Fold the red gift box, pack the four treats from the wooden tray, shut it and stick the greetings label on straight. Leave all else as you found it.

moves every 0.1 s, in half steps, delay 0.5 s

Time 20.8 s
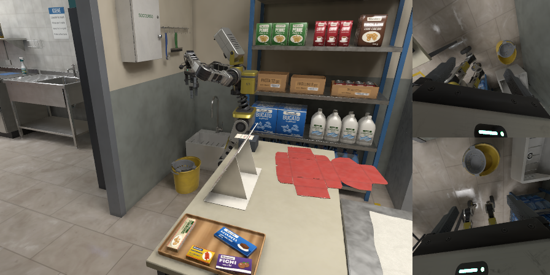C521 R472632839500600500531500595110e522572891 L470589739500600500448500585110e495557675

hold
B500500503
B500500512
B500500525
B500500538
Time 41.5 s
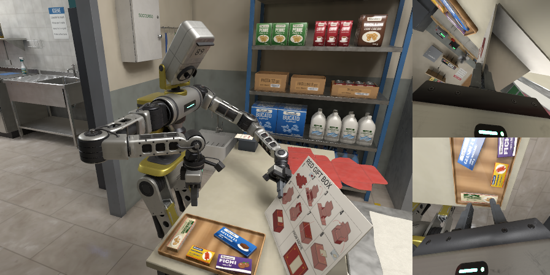C521 R490632439500600500495500400038e419575425 L575651467479537410587550500003e552609576

hold
hold
L501498501
L511484539
L518466586500502500500
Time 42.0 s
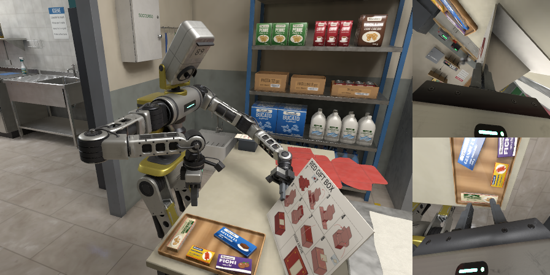C521 R490632439500600500495500400038e419575425 L576651466478537410587550500007e551610575

L519460610500512492500
L510464604502524482500
L501470594504538475500
L497472589506548468500
L497476589507550464500e517456533
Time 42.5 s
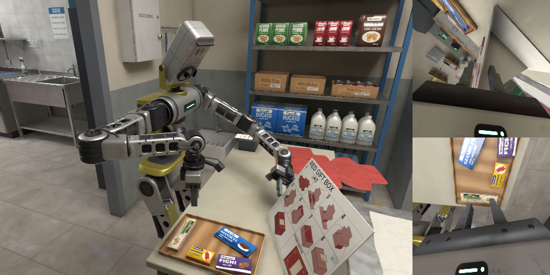C521 R490632439500600500495500400038e419575425 L577649471479537410587549500033e553610579

L496476588507552464500e514454530
L494476589507552464500e511456530
L496478590507552464500
L497478592507552464500
L498480591507552464500
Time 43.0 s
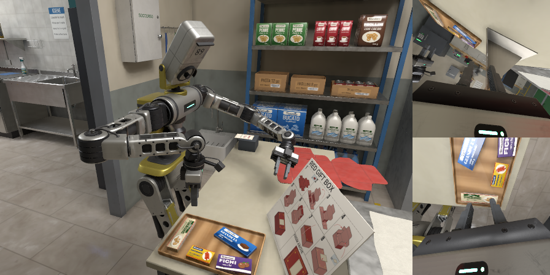C521 R490632439500600500495500400038e419575425 L579640498463546420592530475033e558603600

L498484588507552464500
L497490583507552464500
L498496575507552464500
L498500564507552464500e497470524
L499502558507550464500e499472520
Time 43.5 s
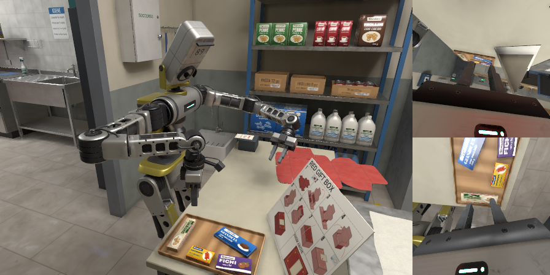C521 R490632439500600500495500400038e419575425 L577634524450568447574502433033e561590611

L499504558507550464500e496474525
L499506558509550465500
L499504555507550464500
L500504554507550464500
L500504554507548464500
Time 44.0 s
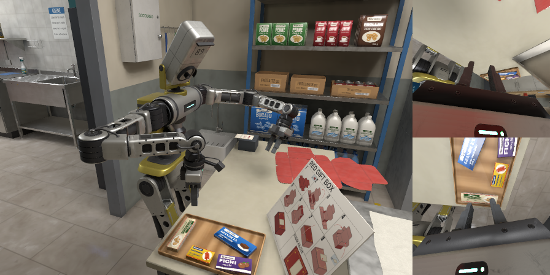C521 R490632439500600500495500400038e419575425 L577632541457585471538489408033e561584617

L500504554506548465500
L502504552507548466500
L501502534505534476500
L501500513
hold
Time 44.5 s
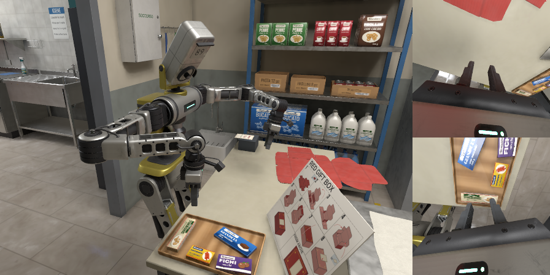C521 R490632439500600500495500400038e419575425 L576634556480598493489491401033e558579625

hold
hold
B497500496
B492500488
B485500479
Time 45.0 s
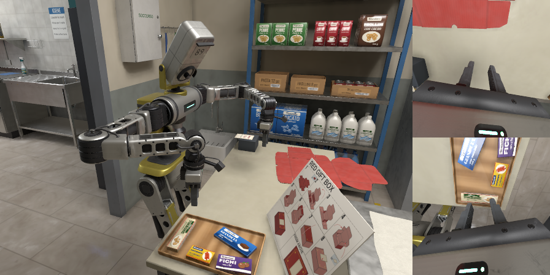C521 R490632439500600500495500400038e419575425 L576634565500600500461500408033e554577634

B479501469
R497500500 L499500499 B473501460
B467501451
R497500500 B461502444
L497498500 B457503437
